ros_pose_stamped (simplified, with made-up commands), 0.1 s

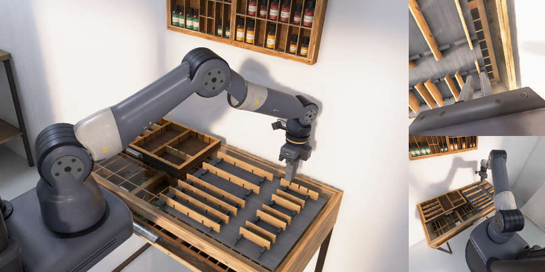R 615 -310 64, 0 0 -100, 100 -1 0, 17. Base. Camera -343 -670 780, 70 50 -51, 60 -80 3
pose: {position: {x: 0.6147, y: -0.3095, z: 0.0635}, orientation: {x: -0.710, y: -0.705, z: 0.001, w: 0.002}}
gripper: {position: 0.0173}
base: {forward: 0.0000, left: 0.0000, turn_left: 0.000}

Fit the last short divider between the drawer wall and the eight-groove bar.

pose: {position: {x: 0.6196, y: -0.3331, z: 0.0605}, orientation: {x: -0.710, y: -0.705, z: 0.002, w: 0.000}}
